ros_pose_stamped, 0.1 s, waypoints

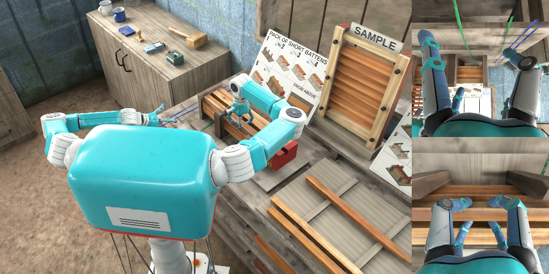R 513 -245 960, 1 0 -100, 100 4 1, 45, tips 0 -29 122, 28 0 122, 0 30 122, -30 0 122. L 496 95 933, 56 -53 -64, 16 82 -54, 100, tips 0 57 123, 90 0 114, 0 -57 123, -90 0 114. Base. Camera -686 -357 2093, 69 16 -71, 16 -98 -6
right_pose: {position: {x: 0.5132, y: -0.2455, z: 0.9601}, orientation: {x: 0.694, y: 0.720, z: 0.002, w: 0.003}}
right_gripper: {position: 0.0454}
right_thumb: {thumb_x: 0.0000, thumb_y: -0.0286, thumb_z: 0.1218}
right_index: {index_x: 0.0282, index_y: 0.0000, index_z: 0.1218}
right_middle: {middle_x: 0.0000, middle_y: 0.0302, middle_z: 0.1219}
right_ring: {ring_x: -0.0299, ring_y: 0.0000, ring_z: 0.1221}
left_pose: {position: {x: 0.4960, y: 0.0947, z: 0.9329}, orientation: {x: -0.010, y: 0.905, z: -0.297, w: 0.306}}
left_gripper: {position: 0.1002}
left_thumb: {thumb_x: 0.0000, thumb_y: 0.0570, thumb_z: 0.1229}
left_index: {index_x: 0.0900, index_y: 0.0000, index_z: 0.1138}
left_middle: {middle_x: 0.0000, middle_y: -0.0566, middle_z: 0.1232}
left_ring: {ring_x: -0.0896, ring_y: 0.0000, ring_z: 0.1142}
base: {forward: 0.0000, left: 0.0000, turn_left: 0.000}

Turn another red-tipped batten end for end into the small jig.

right_pose: {position: {x: 0.5130, y: -0.2450, z: 0.9575}, orientation: {x: 0.697, y: 0.717, z: 0.000, w: -0.001}}
right_gripper: {position: 0.0488}
right_thumb: {thumb_x: 0.0000, thumb_y: -0.0295, thumb_z: 0.1217}
right_index: {index_x: 0.0291, index_y: 0.0000, index_z: 0.1216}
right_middle: {middle_x: 0.0000, middle_y: 0.0311, middle_z: 0.1218}
right_ring: {ring_x: -0.0303, ring_y: 0.0000, ring_z: 0.1220}
left_pose: {position: {x: 0.4958, y: 0.0948, z: 0.9331}, orientation: {x: -0.010, y: 0.904, z: -0.296, w: 0.309}}
left_gripper: {position: 0.0998}
left_thumb: {thumb_x: 0.0000, thumb_y: 0.0565, thumb_z: 0.1227}
left_index: {index_x: 0.0940, index_y: 0.0000, index_z: 0.1102}
left_middle: {middle_x: 0.0000, middle_y: -0.0563, middle_z: 0.1230}
left_ring: {ring_x: -0.0932, ring_y: 0.0000, ring_z: 0.1113}
base: {forward: 0.0000, left: -0.0003, turn_left: 0.000}
